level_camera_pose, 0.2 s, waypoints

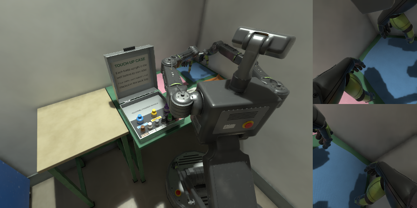R 415 634 1224, 4 100 5, -40 -3 91, 81, tips 15 -1 124, 21 94 125, 4 94 125, -12 95 122, -27 92 108. L 258 633 1130, 0 100 2, 15 2 -99, 80, tips 15 1 124, 21 -95 125, 4 -95 125, -13 -95 122, -27 -92 108. Base. Camera 1497, 0 68 73, 100 1 0
R604659556504600505460497591081t500500500i500500500m500500500r500500500l500500500 L564658532500600502515502401080t500500500i500500500m500500500r500500500l500500500 B500500500

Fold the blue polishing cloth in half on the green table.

R605663558505600503462499592080l499503498 L565663535500600501515501401081l499496498
